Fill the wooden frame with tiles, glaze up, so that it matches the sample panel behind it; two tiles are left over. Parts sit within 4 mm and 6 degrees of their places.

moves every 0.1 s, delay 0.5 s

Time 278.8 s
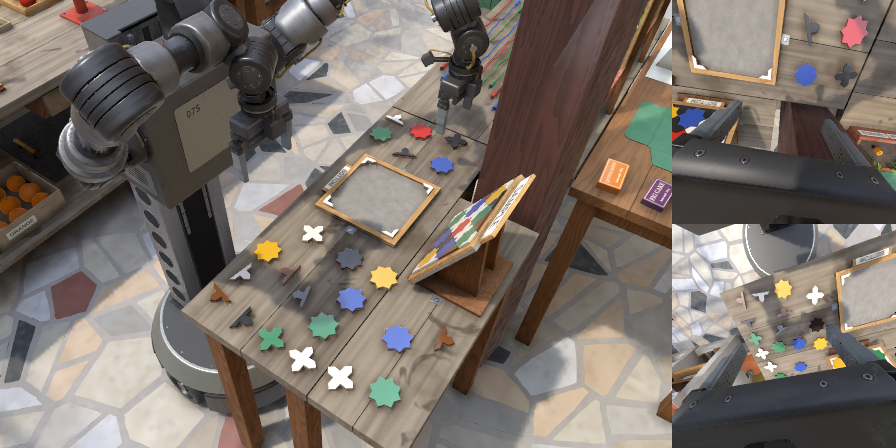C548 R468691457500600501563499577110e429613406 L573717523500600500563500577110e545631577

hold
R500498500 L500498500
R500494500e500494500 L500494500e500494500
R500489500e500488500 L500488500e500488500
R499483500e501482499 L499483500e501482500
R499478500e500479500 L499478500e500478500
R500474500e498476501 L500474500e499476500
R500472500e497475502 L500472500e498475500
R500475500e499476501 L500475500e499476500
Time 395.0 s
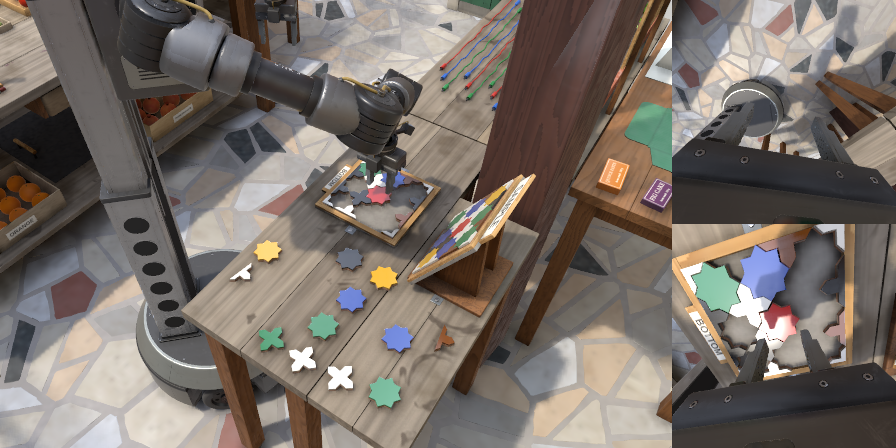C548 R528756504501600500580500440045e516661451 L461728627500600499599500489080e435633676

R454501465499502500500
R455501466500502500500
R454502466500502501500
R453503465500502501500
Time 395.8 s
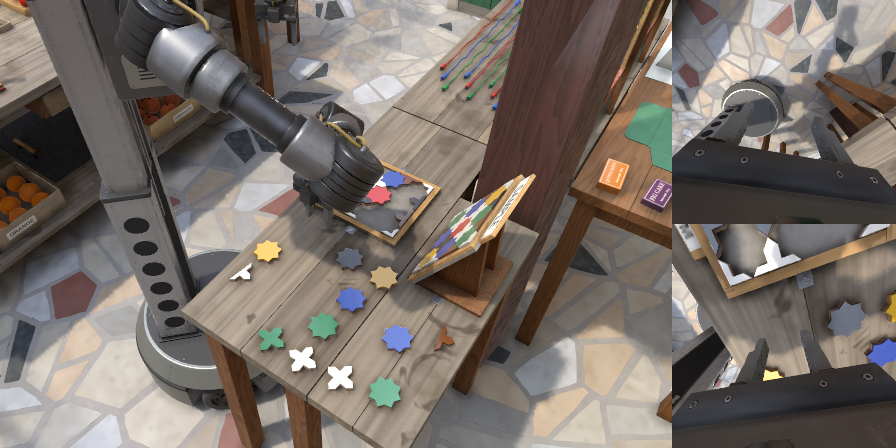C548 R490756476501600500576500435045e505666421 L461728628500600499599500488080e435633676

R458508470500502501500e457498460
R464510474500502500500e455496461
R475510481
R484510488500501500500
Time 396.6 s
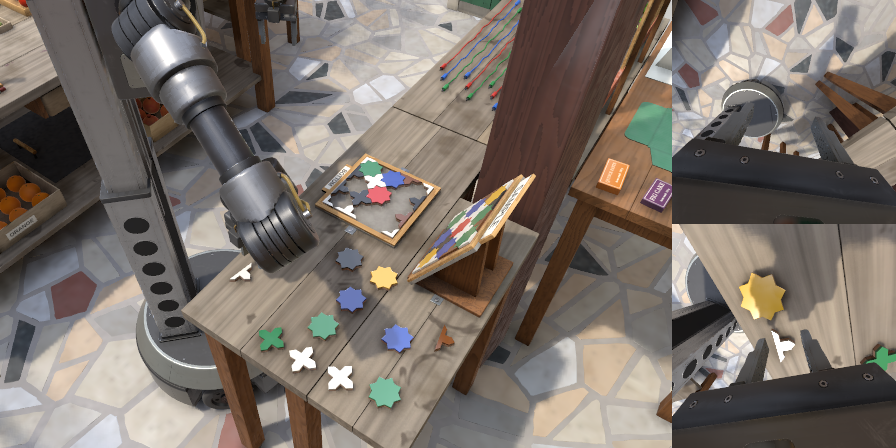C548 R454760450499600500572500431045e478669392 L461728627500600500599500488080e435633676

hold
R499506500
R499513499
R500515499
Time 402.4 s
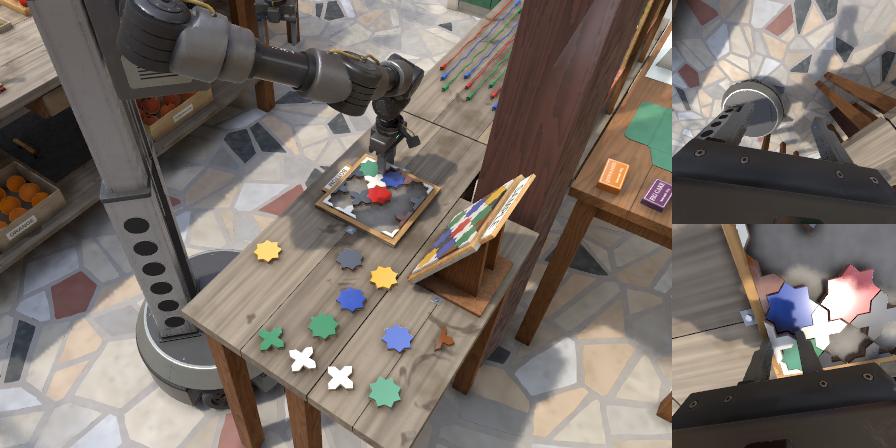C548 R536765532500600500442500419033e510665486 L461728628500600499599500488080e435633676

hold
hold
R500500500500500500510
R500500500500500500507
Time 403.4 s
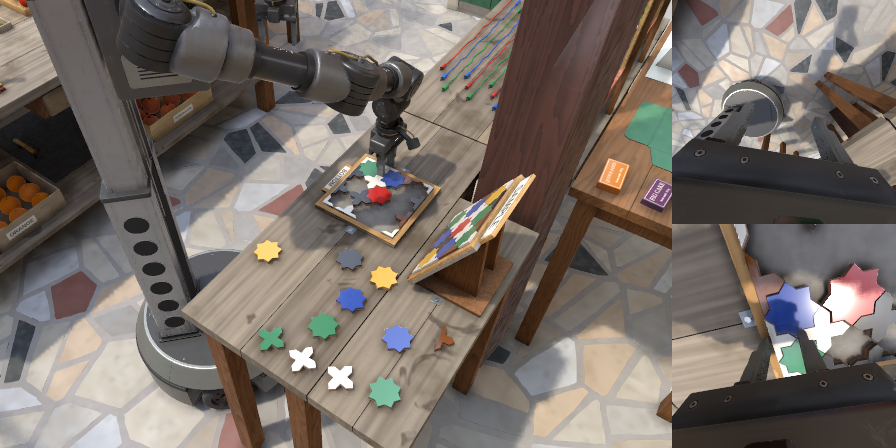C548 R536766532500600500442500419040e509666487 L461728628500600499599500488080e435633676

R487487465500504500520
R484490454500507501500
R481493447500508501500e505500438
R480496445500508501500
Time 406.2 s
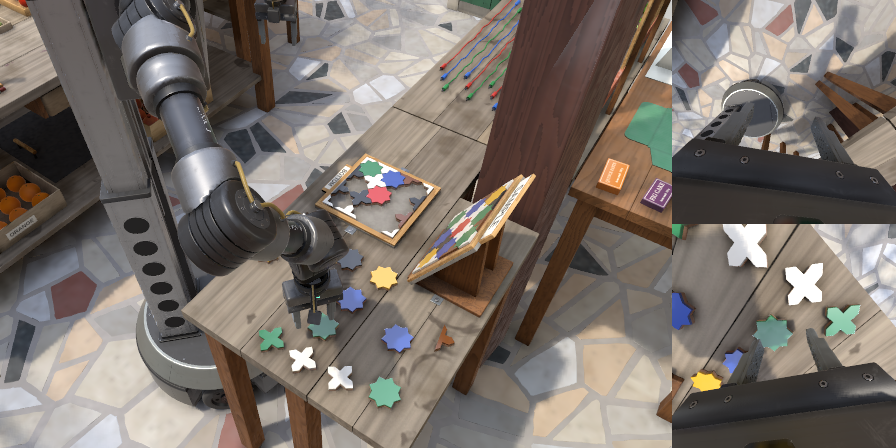C548 R490758407500600500404500472060e466644374 L461728627500600499599500489080e435633676

hold
hold
hold
R501506501
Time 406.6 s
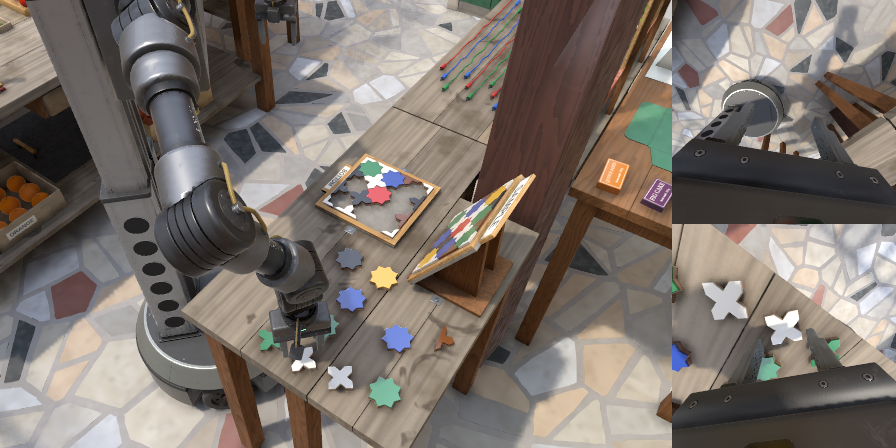C548 R485762393500600500402500480060e460640371 L461728627500600500599500489080e435633676

R501513501500501500500
R501515500
R500512499
R500507500
R500504500
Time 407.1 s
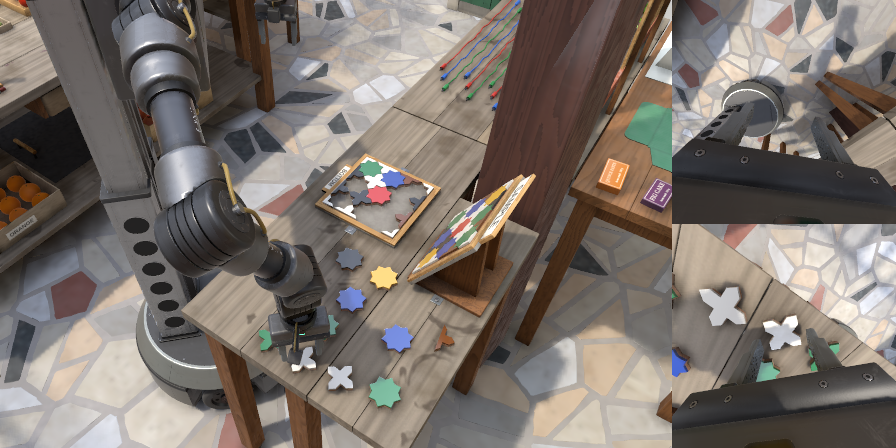C548 R484763393500600500402500481060e460640371 L461728627500600500599500488080e435633676

hold
hold
R500500500500500500476
hold
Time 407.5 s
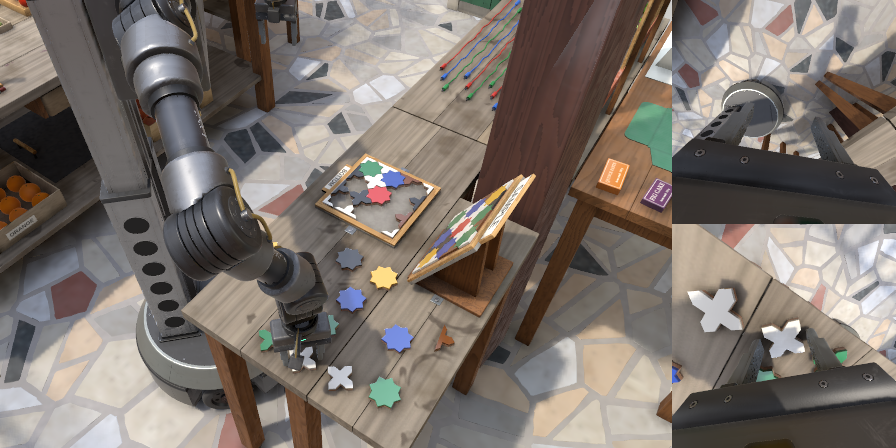C548 R485769393500600500402500482060e462644372 L461728627500600500599500488080e435633676

hold
hold
hold
hold
R500498501
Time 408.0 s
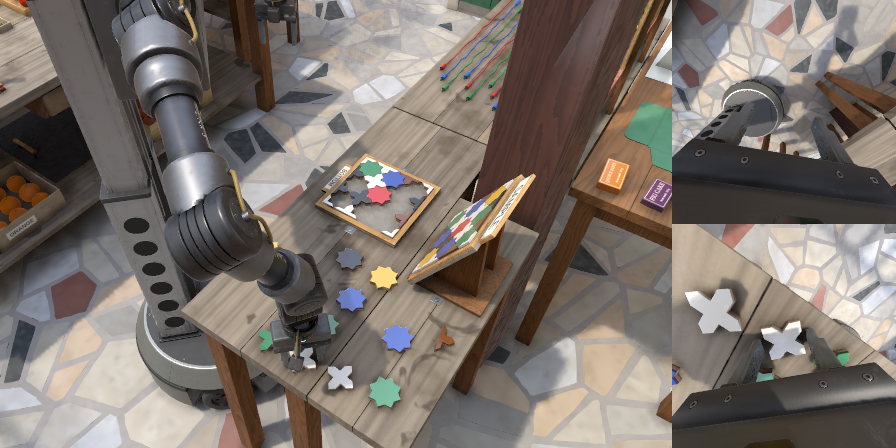C548 R485769393500600500402500482060e462645373 L461728627500600500599500488080e435633676

R500493500
R501487502
R505482511
R511479524e506491500
R517481538
R522486547500500500500
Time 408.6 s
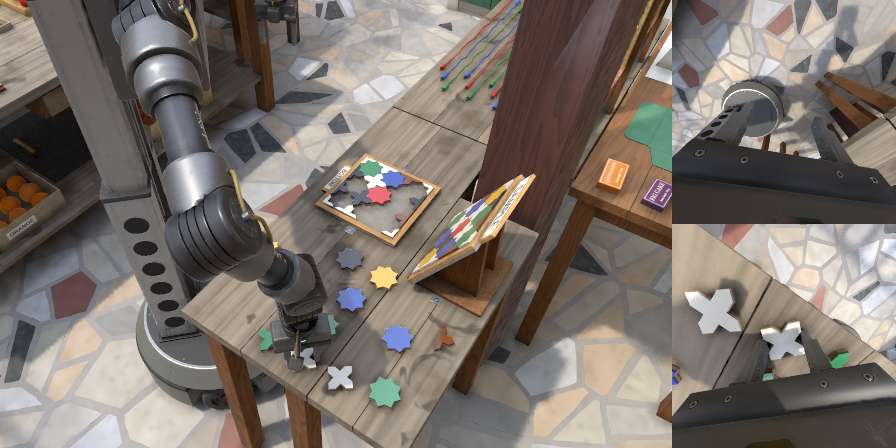C548 R485769393500600500402500482046e462645373 L461728627500600500599500488080e435633676

R524490553
R524493553
R524495553
R524496553
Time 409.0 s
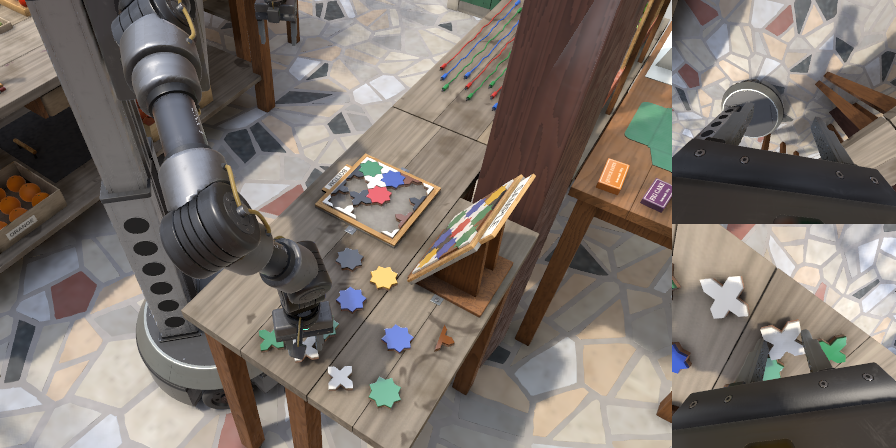C548 R487762397500600500402500482046e462642372 L461728627500600500599500488080e435633676

R524496553e537519533
R524497554e538517537
R524499553
R524500554
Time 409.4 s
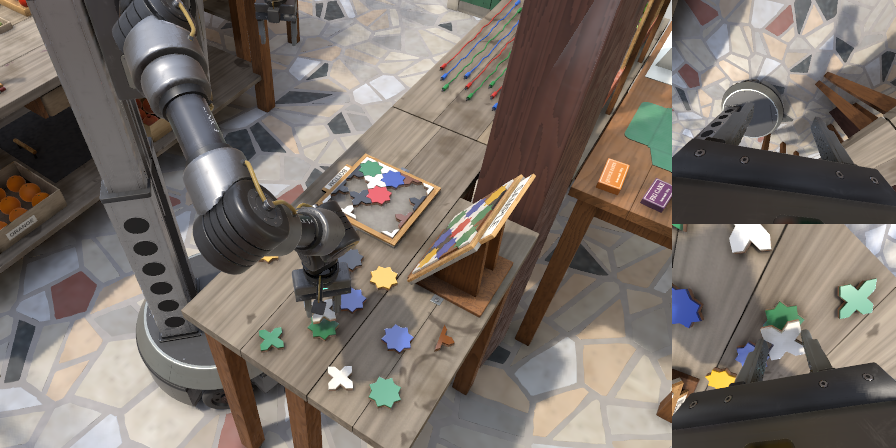C548 R496758418500600500402500482046e472647378 L461728628500600500599500488080e435633676

R524500553
R523500553500501500500
R523501553
R523503553
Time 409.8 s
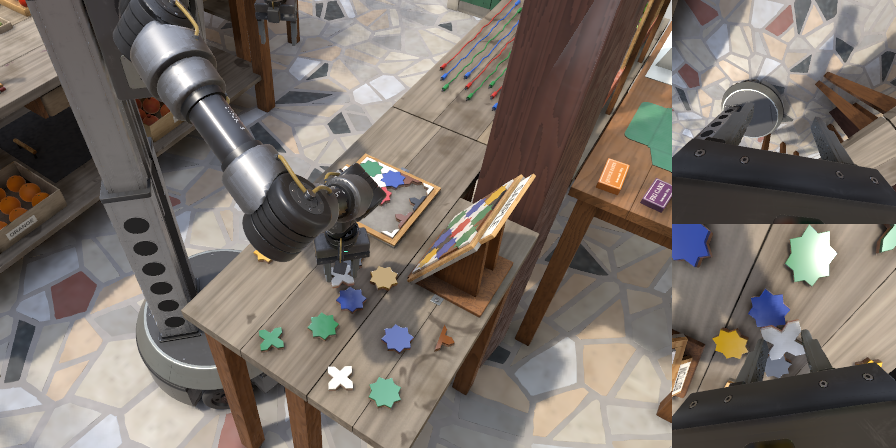C548 R506756439500600500402500482046e486655390 L461728627500600500599500488080e435633676

R524504554
R523505552
R522506548e516504551
R518507541e512502546
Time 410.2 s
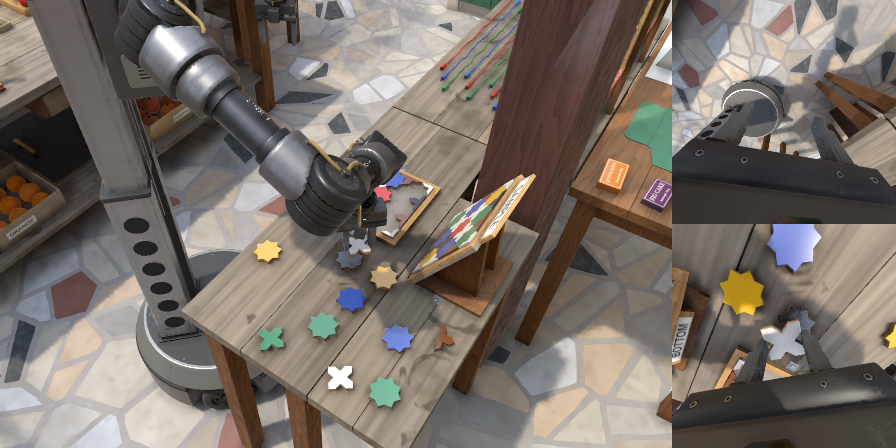C548 R516757461500600500402500482046e499662408 L461728627500600500599500488080e435633676

R513509530500500499500
R509509520
R504507509
hold
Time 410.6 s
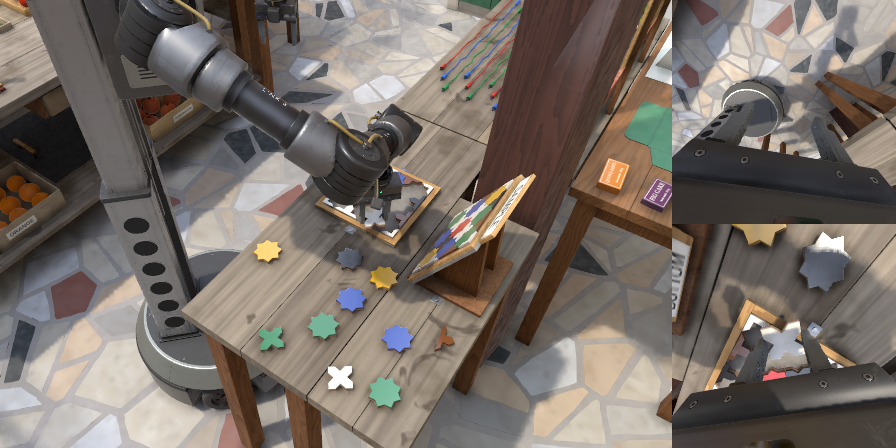C548 R526758483499600500401499483046e509666430 L461728628500600500599500488080e435633676

hold
hold
hold
R500501500
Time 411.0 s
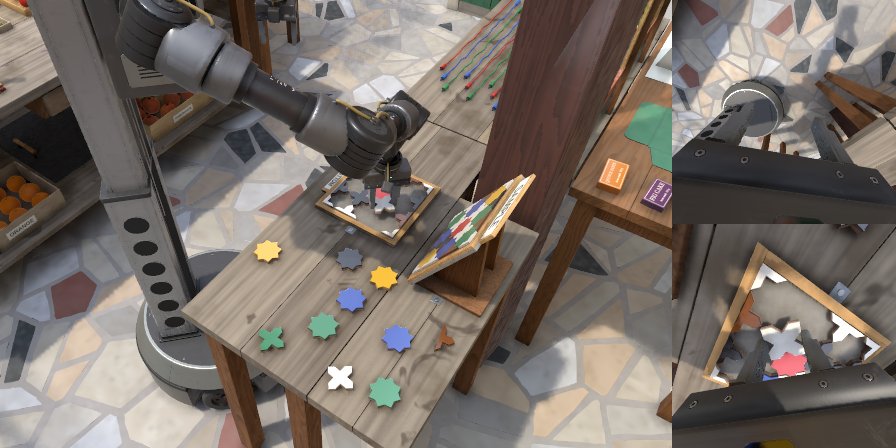C548 R532762496500600500401500483046e512667445 L461728628500600499599500488080e435633676

R500502500500501500500
R500504500
R500504500
R500505500
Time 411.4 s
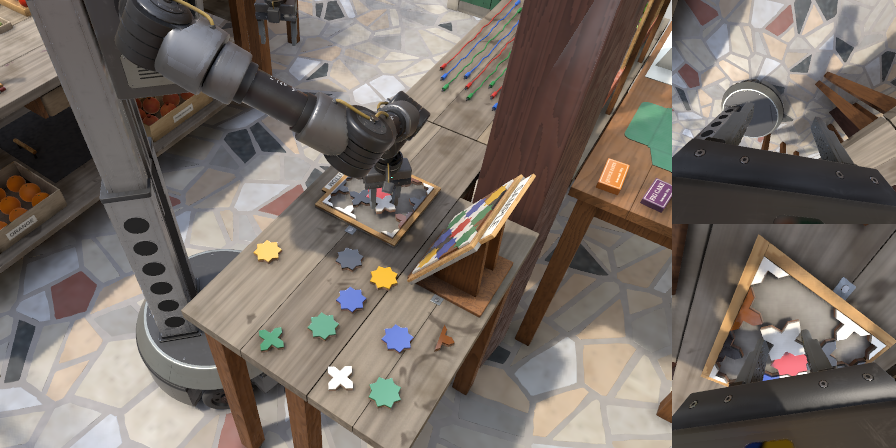C548 R532763497500600500401500483046e512668446 L461728627500600500599500488080e435633676

R499505500
R499505500
R500504500
R500504500
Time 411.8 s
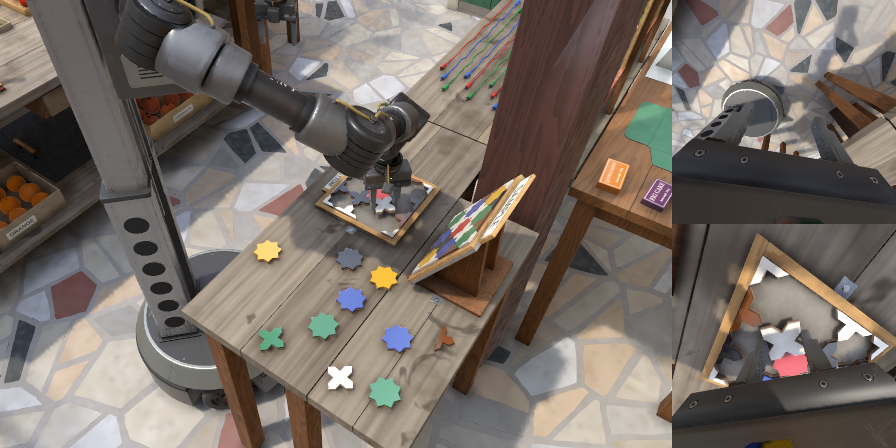C548 R533764497500600500401500484046e512668446 L461728628500600499599500488080e435633676

hold
hold
R500500500
hold
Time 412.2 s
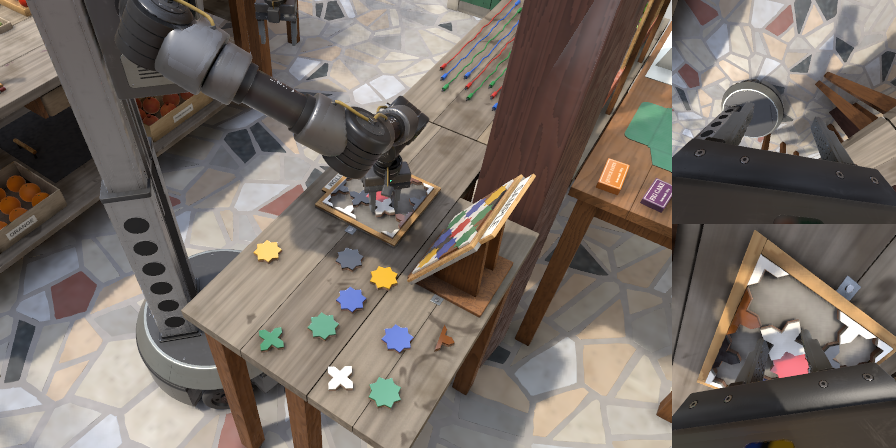C548 R532766497500600500401500484046e511669447 L461728628500600499599500488080e435633676

hold
R500500500500500500510
R500500500500500500506
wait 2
R500496499
R500488499
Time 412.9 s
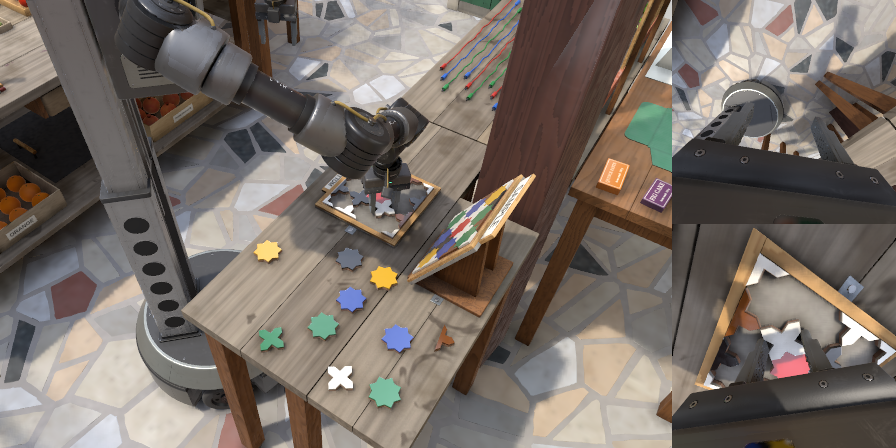C548 R532767497500600500401500484046e511670447 L461728628500600499599500488080e435633676

R498483492
R494482478
R491486462500501500508
R489489450500502500500
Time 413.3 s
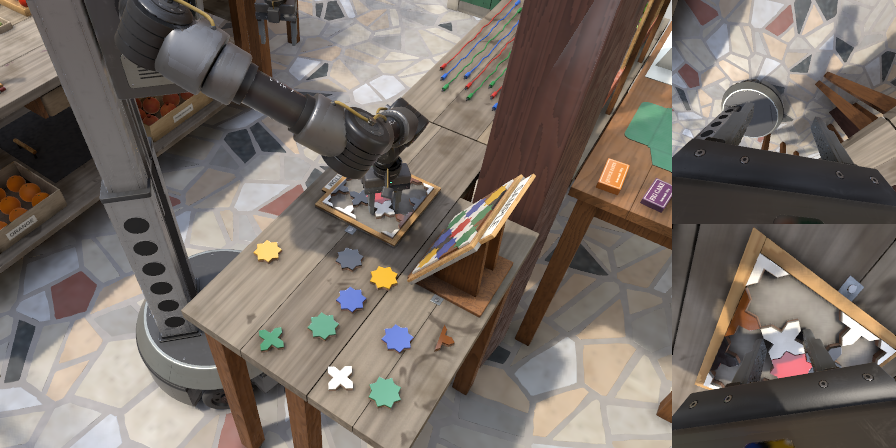C548 R532767497500600500401500484052e511670447 L461728628500600499599500488080e435633676

R487493444
R486495442500502501500
R485497442500502501500
R486497443500502500500e478486450
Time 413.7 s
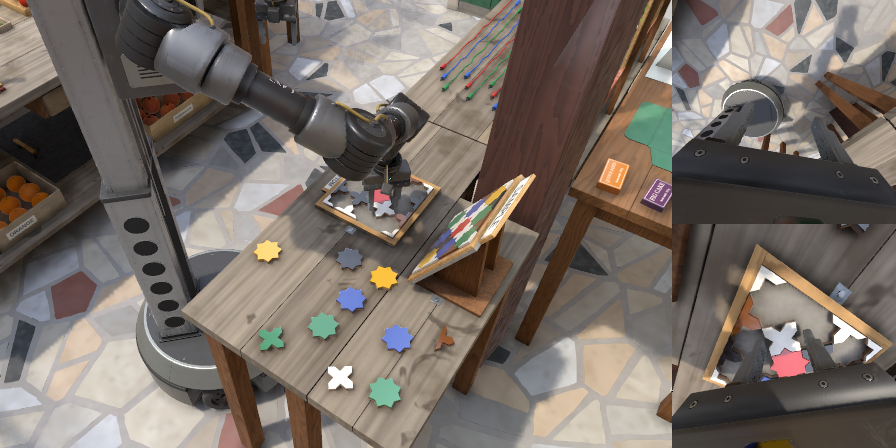C548 R531761493500600500401500484052e511667441 L461728628500600499599500488080e435633676

R485498443500502500500
R485499442
R486500441500502501500
R487500442500502500500
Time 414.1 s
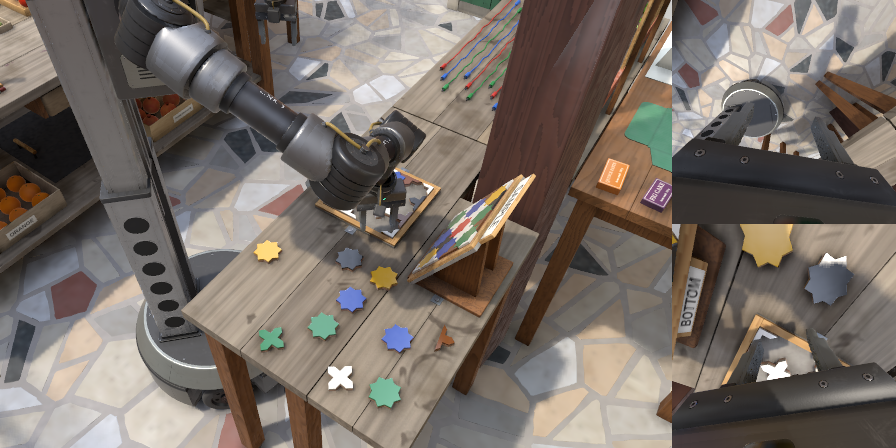C548 R526758471500600500401500486060e506664420 L461728627500600499599500488080e435633676

R486500443500502500500
R485501443500502500500
R485502442500502500500
R486503441500502500500
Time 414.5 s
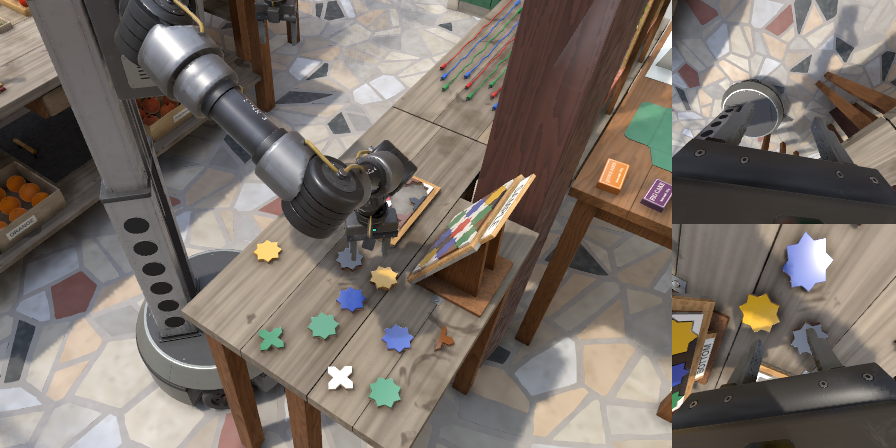C548 R520757448500600500401500489060e495658401 L461728628500600499599500489080e435633676

R487503442500502500500
R486505442500502500500
R486506446500502500500
R487507451500502500500
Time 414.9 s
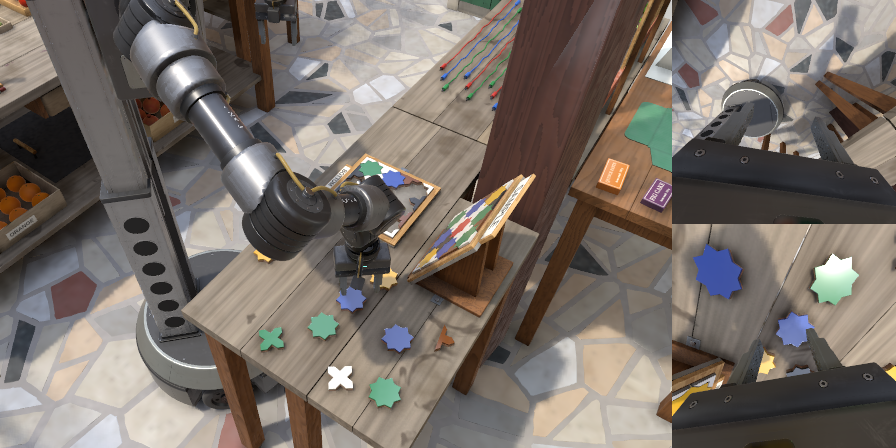C548 R514757424500600500400500492060e483652386 L461728627500600499599500488080e435633676

R491508461500502500500
R493510472
R496509485500501500500
R498505494
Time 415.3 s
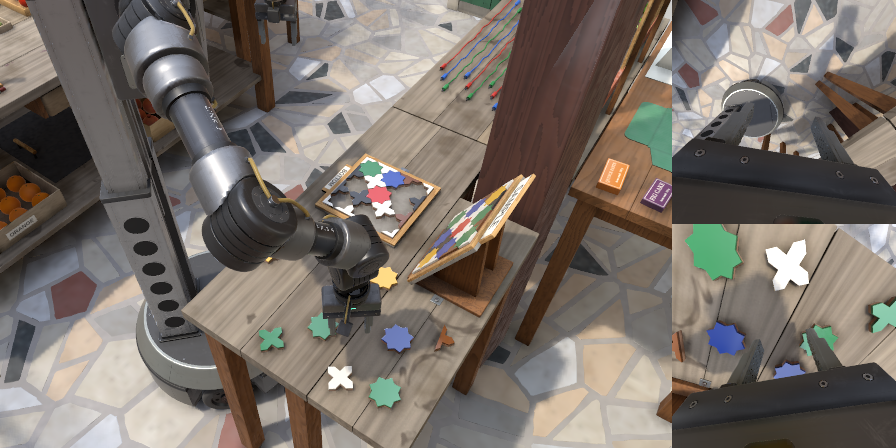C548 R508758401500600500400500494060e472646377 L461728627500600499599500488080e435633676

R500501499
hold
hold
R501506500e505502503
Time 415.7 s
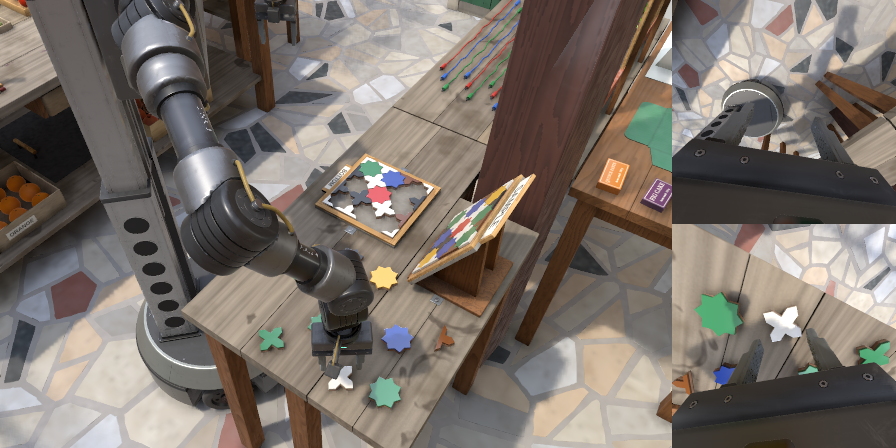C548 R504762384500600500400500497060e467644374 L461728627500600500599500489080e435633676

R502512500
R502514500
R500512500
R499508501
hold
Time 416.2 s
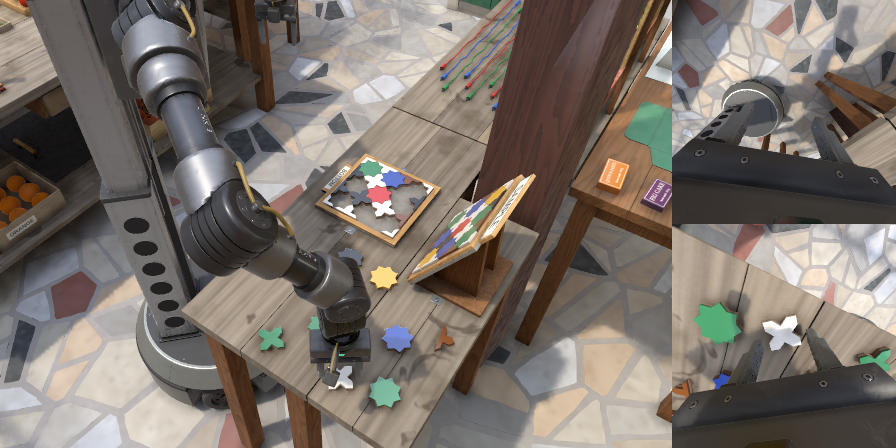C548 R504763382500600500400500497060e467645375 L461728628500600500599500488080e435633676

R500501500
R500500500500500500476
hold
hold
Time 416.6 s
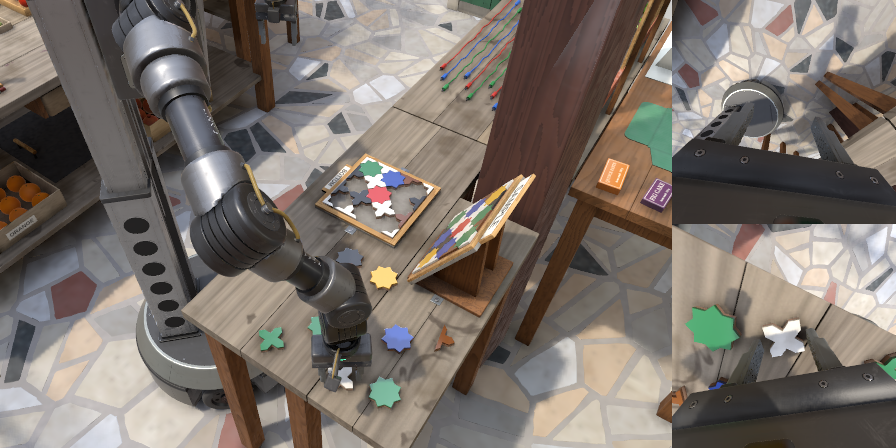C548 R504768382500600500400500497060e469648377 L461728627500600500599500488080e435633676

hold
hold
hold
R500499500
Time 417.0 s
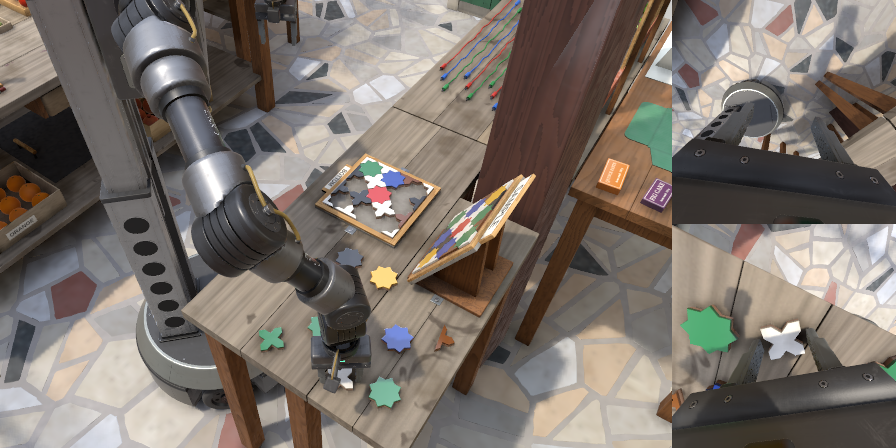C548 R504769382500600500400500497060e469648377 L461728627500600500599500488080e435633676

R500494500
R501487502
R504481512
R507480525500499500500
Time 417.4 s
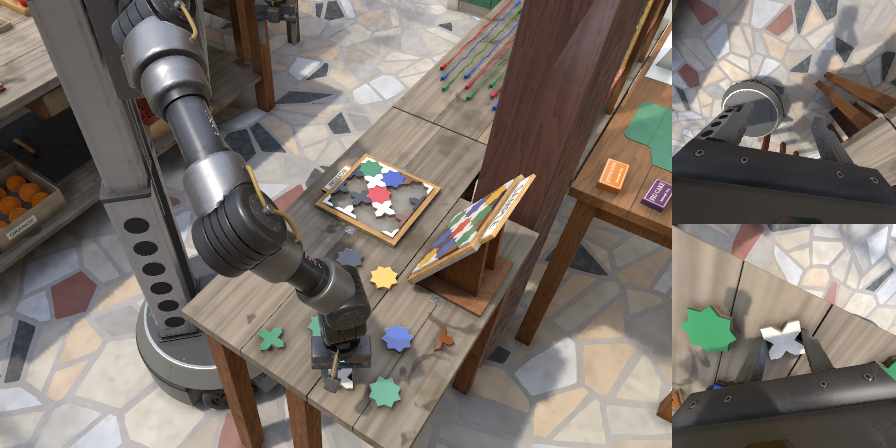C548 R504769382500600500400500497047e469648377 L461728627500600500599500488080e435633676

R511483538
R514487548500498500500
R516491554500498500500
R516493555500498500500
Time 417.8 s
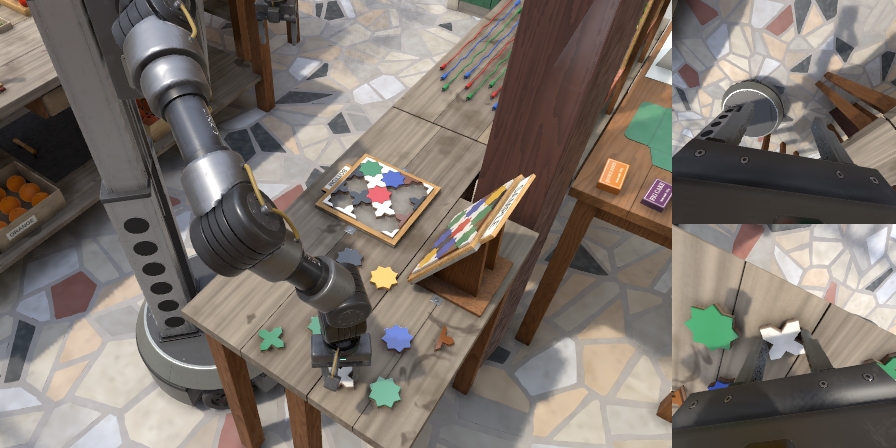C548 R504767382500600500400500497047e469647376 L461728627500600500599500488080e435633676

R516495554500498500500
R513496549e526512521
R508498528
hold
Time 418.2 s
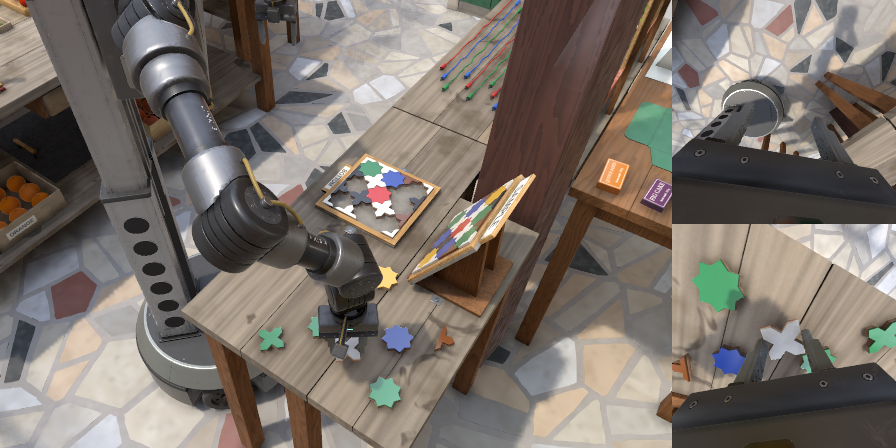C548 R508760396500600500400500496048e471645377 L461728627500600500599500489080e435633676

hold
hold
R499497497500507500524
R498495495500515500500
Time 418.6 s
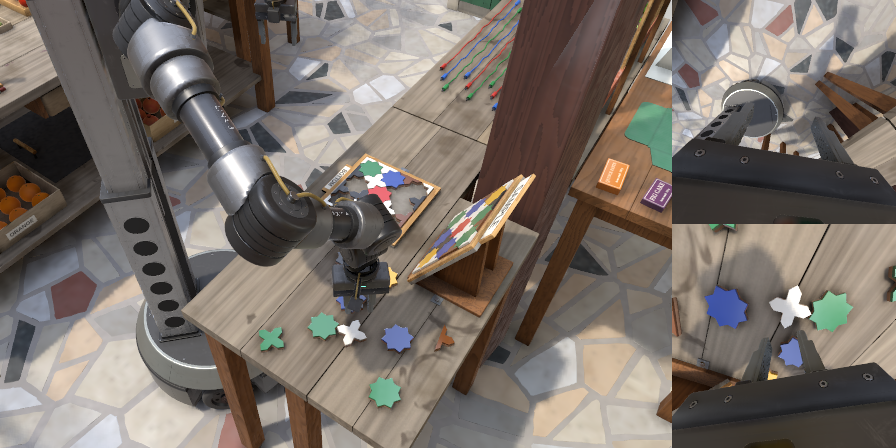C548 R515757418500600500400500493036e481650384 L461728627500600500599500488080e435633676

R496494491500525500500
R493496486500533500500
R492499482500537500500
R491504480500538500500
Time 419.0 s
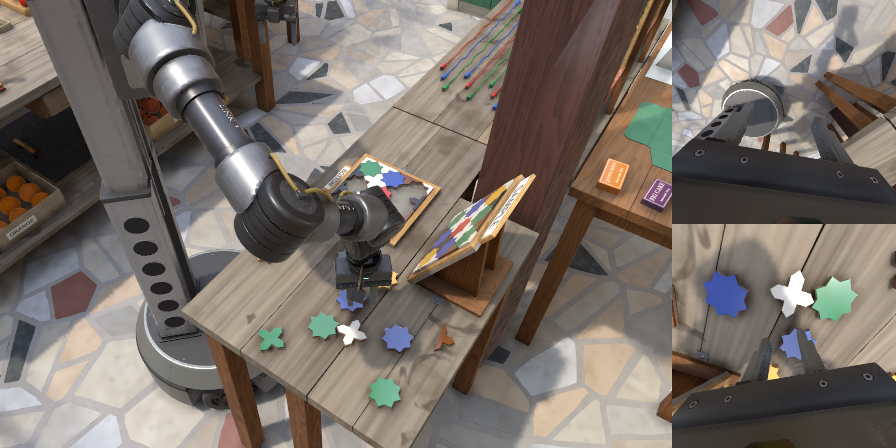C548 R515757420500600500400500493036e482651385 L461728627500600500599500488080e435633676

R493508482500538500500
R494511486500538500500
R496512491500538500500
R498512494500536500500
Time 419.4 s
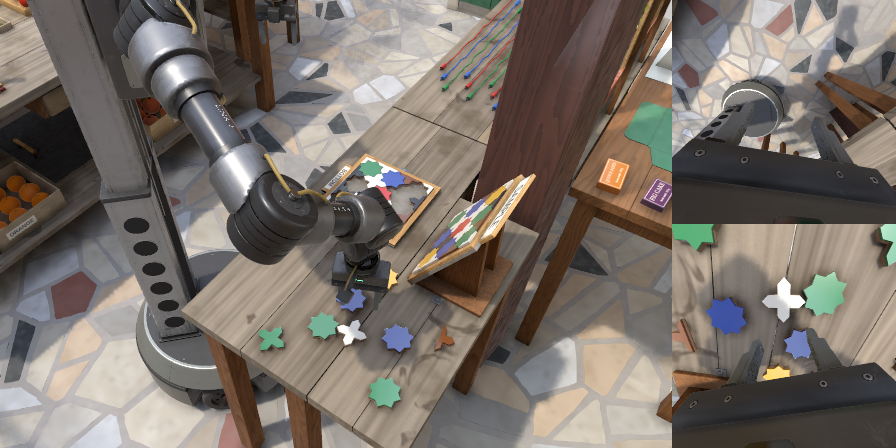C548 R514755417500600500403500525060e479649383 L461728628500600499599500488080e435633676

R499511497500527500500
R499509498500517500500
R500505500500508500500
Re503498501
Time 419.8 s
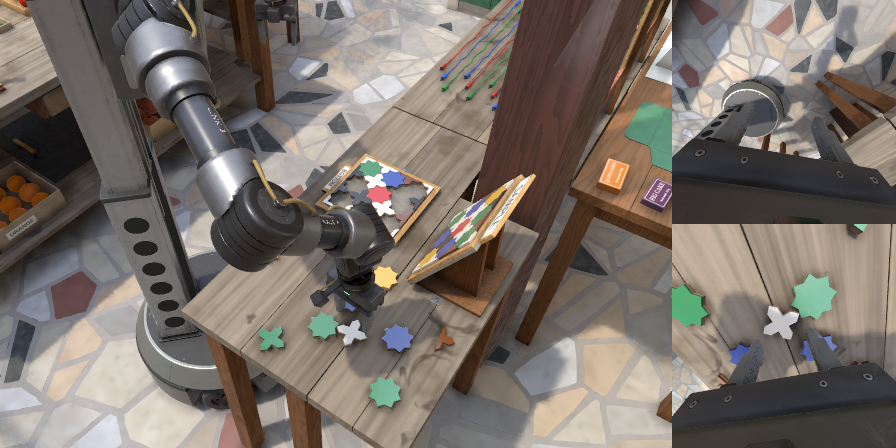C548 R511758410500600500430500572060e475650380 L461728627500600500599500488080e435633676

hold
hold
hold
R500506500
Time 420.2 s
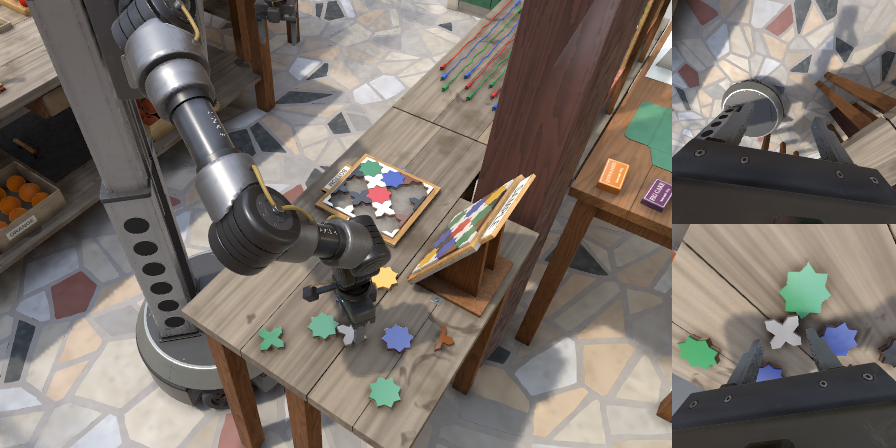C548 R510763408500600500463500593060e474652381 L461728627500600500599500489080e435633676

R500512500
R500514501
R500511500
R500507500
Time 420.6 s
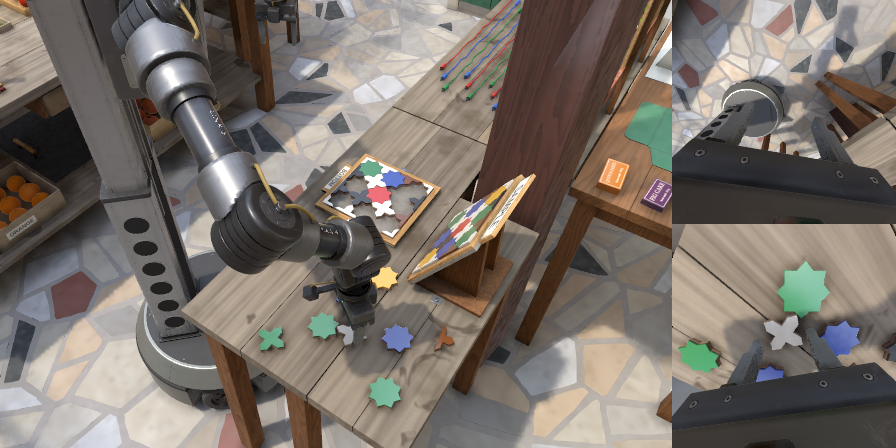C548 R510763408500600500465500594060e474652381 L461728628500600499599500488080e435633676

R500504500
hold
hold
R500500500500500500476
